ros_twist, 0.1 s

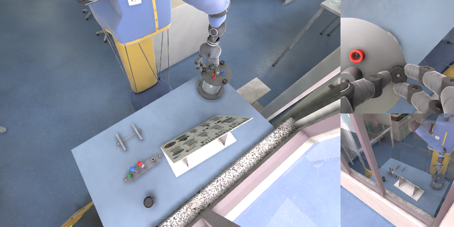R 539 163 191, -1 1 -100, -79 -62 0, 10, tips 0 -20 176, 15 20 178, -15 5 176. Base. Camera 962 -373 922, -35 24 -90, 55 83 0

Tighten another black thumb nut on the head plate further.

twist: {linear: {x: 0.009, y: 0.010, z: 0.000}, angular: {x: -0.02, y: -0.01, z: -1.88}}
gripper: {position: 0.000}
thumb: {thumb_x: 0.000, thumb_y: 0.000, thumb_z: 0.000}
index: {index_x: 0.000, index_y: 0.000, index_z: 0.000}
middle: {middle_x: 0.000, middle_y: 0.000, middle_z: 0.000}
cmd_vel: {linear: {x: 0.000, y: 0.000}, angular: {z: 0.00}}
